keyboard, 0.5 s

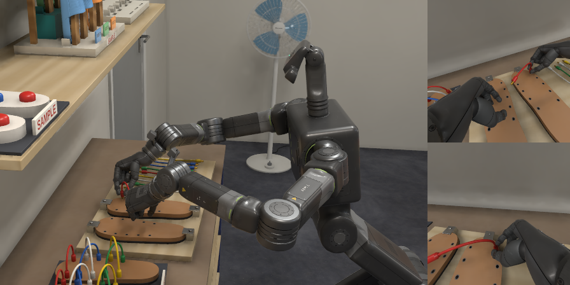R -258 850 1712, -14 81 -58, -97 0 24, 1, tips 16 36 124, 16 58 126, 7 44 64, -10 42 57, -22 41 52. L -174 825 1534, 5 88 46, 99 0 -10, 10, tips 15 -29 125, 15 -64 126, 6 -44 75, -10 -41 66, -22 -39 59. Base. Camera 911, 1 37 93, 100 -3 0

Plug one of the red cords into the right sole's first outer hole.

R> x1 thumb 1 11 -5 index 3 -14 -6 middle 0 1 -1 ring -1 1 -1 little 0 1 -1
